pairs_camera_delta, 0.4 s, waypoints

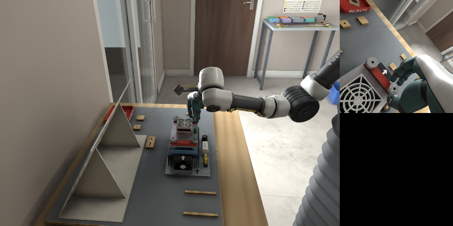R 96 16 957, 3 86 51, -24 -49 84, 25, tips 14 26 124, 24 66 125, 5 67 125, -10 43 57, -22 41 51. Base. Camera 1466, -2 -85 -52

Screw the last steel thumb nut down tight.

position x=+0 y=+0 z=+0 grip=+10 thumb thumb_x=+0 thumb_y=-5 thumb_z=+0 index index_x=+0 index_y=+6 index_z=+0 middle middle_x=+1 middle_y=+4 middle_z=+0 ring ring_x=+0 ring_y=-2 ring_z=+8 little little_x=+1 little_y=-2 little_z=+7 | base forward=+0 left=+0 turn_left=+0.0
